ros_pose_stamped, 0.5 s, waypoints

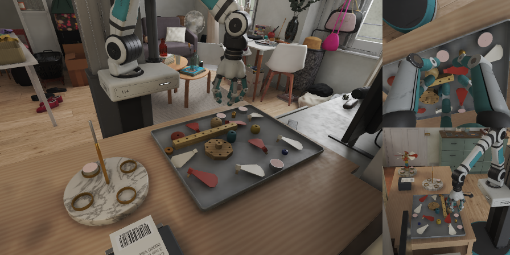R 457 247 102, 0 -1 -100, 98 21 0, 50, tips 0 -33 147, 31 -11 147, 19 26 146, -19 27 147, -31 -10 147. Base. Camera 959 -258 431, -68 47 -56, 55 83 3
pose: {position: {x: 0.4567, y: 0.2473, z: 0.1015}, orientation: {x: 0.630, y: 0.776, z: -0.004, w: 0.002}}
gripper: {position: 0.0499}
thumb: {thumb_x: 0.0000, thumb_y: -0.0331, thumb_z: 0.1467}
index: {index_x: 0.0313, index_y: -0.0105, index_z: 0.1466}
middle: {middle_x: 0.0195, middle_y: 0.0265, middle_z: 0.1462}
ring: {ring_x: -0.0194, ring_y: 0.0265, ring_z: 0.1469}
little: {little_x: -0.0311, little_y: -0.0100, little_z: 0.1465}
base: {forward: 0.0000, left: 0.0000, turn_left: 0.000}

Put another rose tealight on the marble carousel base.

pose: {position: {x: 0.4562, y: 0.3532, z: 0.0704}, orientation: {x: 0.646, y: 0.763, z: -0.001, w: 0.002}}
gripper: {position: 0.0497}
thumb: {thumb_x: 0.0000, thumb_y: -0.0332, thumb_z: 0.1467}
index: {index_x: 0.0313, index_y: -0.0107, index_z: 0.1466}
middle: {middle_x: 0.0195, middle_y: 0.0266, middle_z: 0.1462}
ring: {ring_x: -0.0196, ring_y: 0.0266, ring_z: 0.1469}
little: {little_x: -0.0314, little_y: -0.0103, little_z: 0.1463}
